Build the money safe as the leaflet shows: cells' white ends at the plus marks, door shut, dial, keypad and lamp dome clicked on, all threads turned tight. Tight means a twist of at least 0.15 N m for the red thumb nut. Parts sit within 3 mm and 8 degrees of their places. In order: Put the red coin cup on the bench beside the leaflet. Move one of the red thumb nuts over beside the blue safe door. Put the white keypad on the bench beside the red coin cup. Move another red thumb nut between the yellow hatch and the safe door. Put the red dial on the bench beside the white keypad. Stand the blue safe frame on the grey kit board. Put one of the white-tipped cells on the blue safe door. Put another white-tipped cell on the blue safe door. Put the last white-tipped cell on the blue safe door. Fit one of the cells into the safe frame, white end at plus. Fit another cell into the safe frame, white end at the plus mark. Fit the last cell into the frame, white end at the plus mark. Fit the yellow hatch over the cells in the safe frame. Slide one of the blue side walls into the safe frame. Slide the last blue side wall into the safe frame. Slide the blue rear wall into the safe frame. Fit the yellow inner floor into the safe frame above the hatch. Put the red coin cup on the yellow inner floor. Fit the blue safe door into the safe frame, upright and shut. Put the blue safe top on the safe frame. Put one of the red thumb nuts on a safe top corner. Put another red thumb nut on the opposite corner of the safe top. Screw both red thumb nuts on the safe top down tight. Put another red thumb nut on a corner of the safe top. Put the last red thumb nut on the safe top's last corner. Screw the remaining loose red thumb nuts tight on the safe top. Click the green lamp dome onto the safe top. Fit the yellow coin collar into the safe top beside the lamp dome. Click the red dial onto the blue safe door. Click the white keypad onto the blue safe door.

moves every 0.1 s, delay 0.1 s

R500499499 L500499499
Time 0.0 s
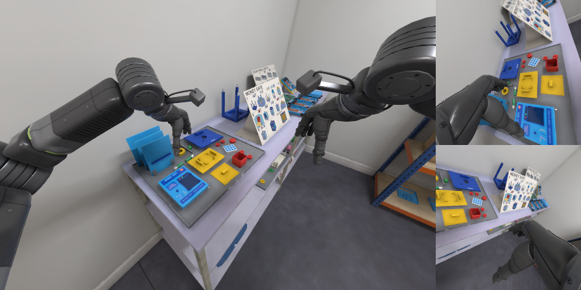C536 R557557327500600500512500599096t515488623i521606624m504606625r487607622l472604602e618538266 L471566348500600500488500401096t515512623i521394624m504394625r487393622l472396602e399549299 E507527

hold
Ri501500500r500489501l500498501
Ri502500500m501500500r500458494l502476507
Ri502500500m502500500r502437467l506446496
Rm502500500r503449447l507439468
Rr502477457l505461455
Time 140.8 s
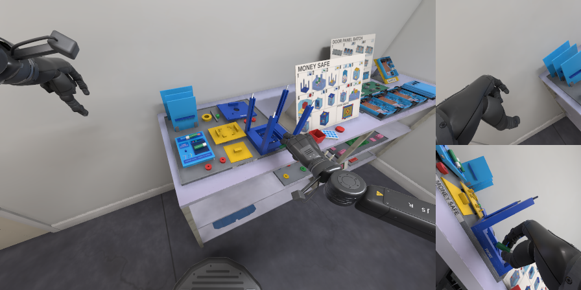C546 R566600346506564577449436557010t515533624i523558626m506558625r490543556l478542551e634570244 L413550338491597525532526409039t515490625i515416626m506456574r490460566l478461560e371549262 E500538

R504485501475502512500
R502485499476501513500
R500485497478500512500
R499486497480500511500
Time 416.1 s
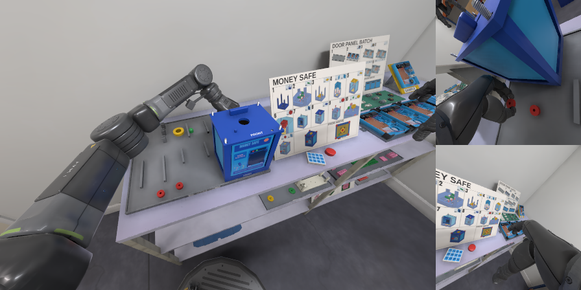C546 R607550317513597522551474582096t515487623i524606624m506606625r490540566l478539560e633536225 L509600371510598518412500548016t515469625i523438626m506436626r490458556l478459551e437562318 E512538

R437498497497484499500t500510503i500492502m500495501r500500498l501501498 L454470488500464493500t500489497m500507497r499499500l500499500
R431498496496482499500t500506501i500497500m500495500r499500500l501500500e490481525 L451467486500461492500t500487497i499506498e425493475
R432499496496482499500t500505501i500497500e487479527 L451466485499460492500t500486496m500508497e431487470
R435499497496482500500t500501499i500498499m500496499r500500501e485480529 L452466485499459492500t501485496i499507498m500508497
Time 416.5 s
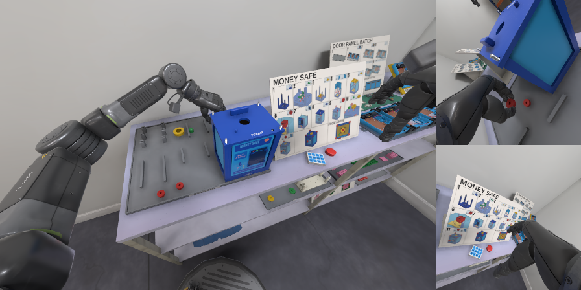C546 R584550316510597521531477592089t515496625i524599626m506601626r490540566l479539559e631532233 L493589367509597523400509502016t515469625i523439626m506436625r490457556l478458551e412562312 E512538

R436499497496482500500t500503500i500495500m500496500e482481532 L453466486499458492500
R435500497496482500500i500496500m500495500e479481534 L453467486499459492500
R433500497496481500500t500504500i500495500m500495500e476481535 L453466486499459491500
R433500496496481500500i500496500m500495500e472482536 L452466486499459491500
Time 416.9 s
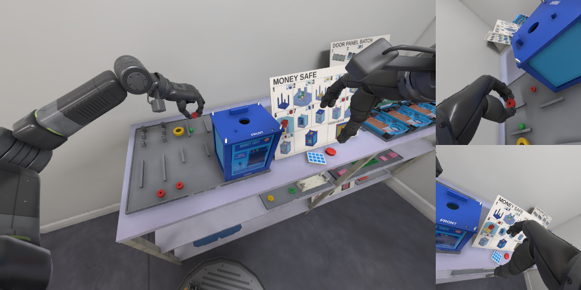C546 R559550315506598517508482598082t515498625i524594625m506596625r490540566l479539560e624524245 L474576362505596526416519449016t515469625i523439626m506436625r490457556l478458551e390556298 E512538

R433499496496481500500t500503499i500495500m500495500e469483536 L452466486499458492500
R433499497496482500500t499504499i500496500m500495500e466485537 L453466487498458492500
R434499497496482500500t499504500i500494500m500495500e463487536 L454465487498458492500
R434500497496482500500t500506500m500495500e459489535 L453465487499458493500
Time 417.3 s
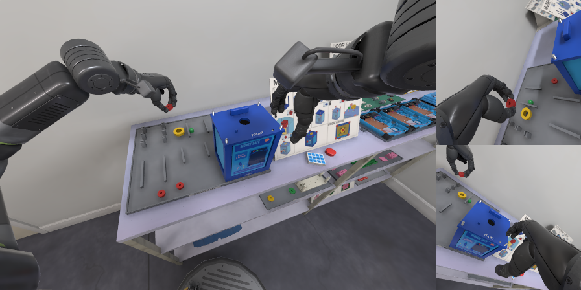C546 R529550314503599512480489597069t515504624i524587625m506589625r490540566l479539560e609515263 L453561357501596527465526410016t515469625i523439626m506436625r490457556l478458551e379550286 E512538

R434500497496482500500t500506500i500494500m500495500e458492533 L457468488499462494500
R434499496497481500500t500505500m500495500e456494531 L465473490499468495500
R437503496497482500500t500505500i500495500m500495500e456498529 L476481492499477496500
R439507496497483501500t500505500i500496500m500495500e456502527 L487488495499487498500
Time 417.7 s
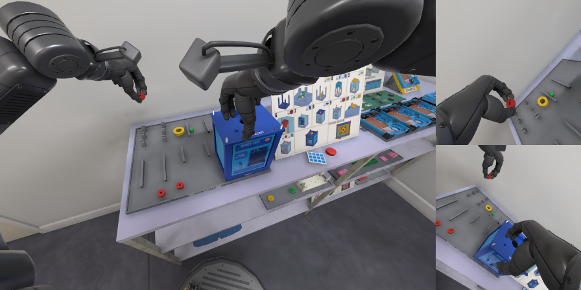C546 R506550313502600508459494591058t515510624i524582625m506583625r490540566l479539560e596513273 L439552353498596527506527404016t515469625i523439626m506436625r490457556l478458551e378547284 E512538

R445517497497485501500i500495500m500495500e460508525 L495495497499494500500
R452527498498487500500t500504500m500495500e464513523 Lt501490497i499504498m500506497
R461539498498489500500t500504500i500497500m500495500e469518521
R467549497498490501500t500504500i500497500e473524520 Lt501489497
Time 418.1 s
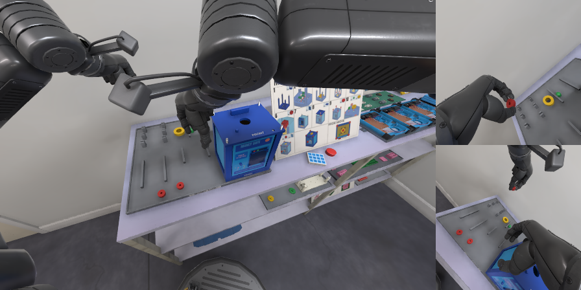C546 R485559312501600504442498581047t515515624i524576625m506577625r490540566l479539560e580515283 L437550353497597526514526404016t515469625i523439626m506436625r490457556l478458551e379546285 E512538

R471556498499491501500t500504500i500497500m500497500 Lm500506498
R474559498499492500500t500501500i500499500m500499500
R474561498499493500500t500508499i500496499m500496499r500500498l500500499
R475561498499493500500t500502500i500498500m500498500r499500500l500501500
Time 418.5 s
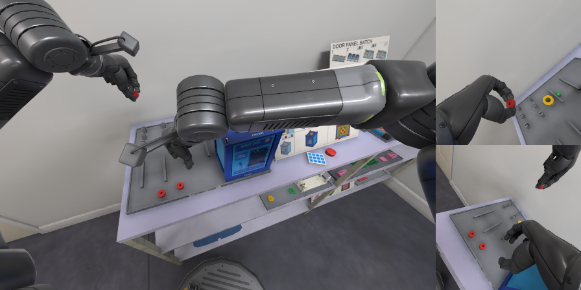C546 R473581312501600501433500574041t515518624i524574625m506574625r490540566l479539560e570525290 L437550353496597525514526404017t515469625i523438625m506436625r490457556l478458551e379545285 E512538

R479554498499494501500i500499500e481545513
R486543498499496501500t500507499i500496500m500496499r500500499l500500499e488552511
R493528498500498501500t500502500i500499500m500499500r501500500l500499500e494545507
R498514499t501510498i500495499m500495498r500500498l500500498e497530503
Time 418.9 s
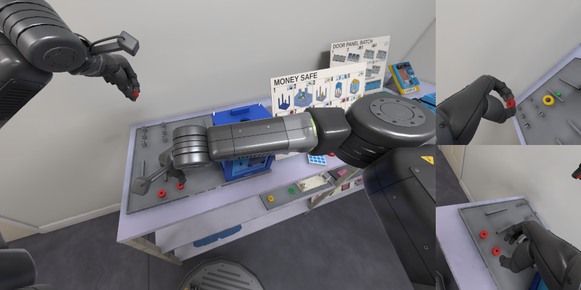C546 R466600311501600499428501569031t515524624i524570625m506570625r490540565l479539559e563542295 L437550352496597525514526404017t515469625i523438625m506436625r490457556l478458551e379545285 E512538

R500504500t500497501i500502501m500502501r500500501l500500501e499515500
hold
hold
Ri500501500
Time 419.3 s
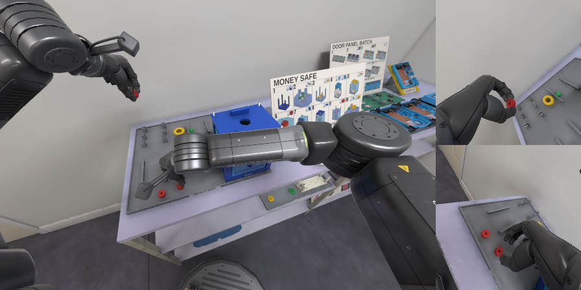C546 R465603312500600500427500569032t515524624i524571626m506571625r490540566l478539560e563551296 L437550353496597525514526404017t515469625i523438625m506436625r490457556l478458551e379545285 E512538

hold
hold
hold
R502499498 L502498498
R503499498 L503498498
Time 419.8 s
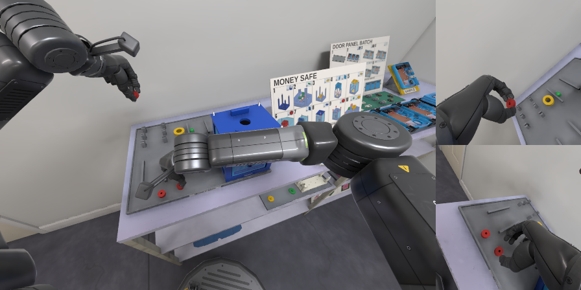C546 R465603312500600500427500569034t515523624i524571626m506571625r490540566l478539560e563551296 L437551353496597525514526404017t515469625i523438625m506436625r490457556l478458551e379545285 E512538

hold
hold
hold
R500509499
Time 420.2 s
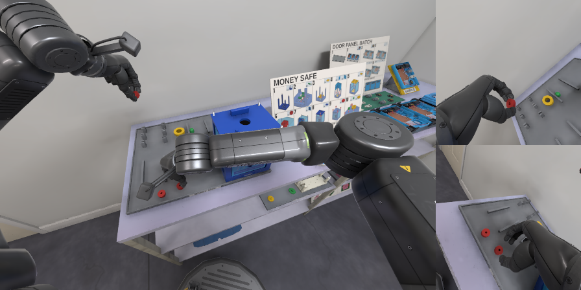C546 R466603312500600500427500569034t515523624i524571626m506571625r490540566l478539560e563551296 L438550353496597525514526404017t515469625i523438625m506436625r490457556l478458551e379545285 E512538

R500520499e498521501
R501524499e499530500
R501519499e499526499
R501509499
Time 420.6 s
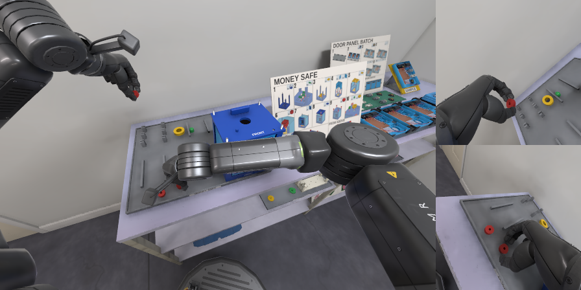C546 R466610311500600500427500569034t515523624i524571626m506571625r490540566l478539560e563557296 L437550352496597525514526404017t515469625i523438625m506436625r490457556l478458551e380545285 E512538

L501498498
hold
Rt500503500i500496500m500497500
Rt500506500i500494500m500495500
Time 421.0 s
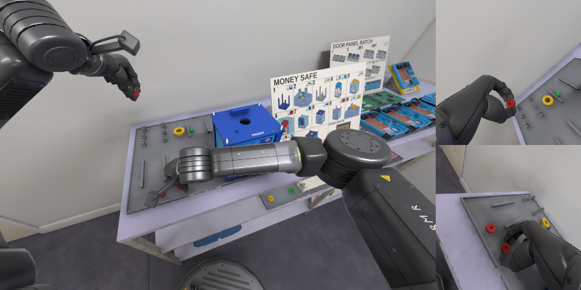C546 R466612311500600500427500569034t515523624i524571626m506571625r490540566l478539560e563560296 L437550352496597525514526404017t515469625i523438625m506436625r490457556l478458551e380545285 E512538

Ri500494500m500495500
Rt500505500i500494500m500495500
Rt500504500i500494500m500495500
Rt500504500i500494500m500495500
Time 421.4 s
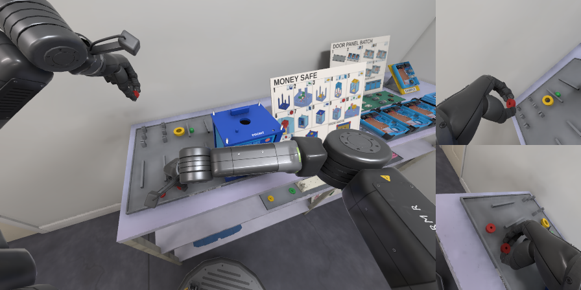C546 R466612311500600500427500569021t515529625i524564626m506565625r490540566l478539560e563560296 L437550353496597525514526404017t515469625i523438625m506436625r490457556l478458551e380545285 E512538

Rt500499500i500499500m500495500
Rt500502499i500498499m500499499
Rt501508498i499495498m500498499r500500499l501500499
Rt501514497i499493498m500497498r500500497l501500497
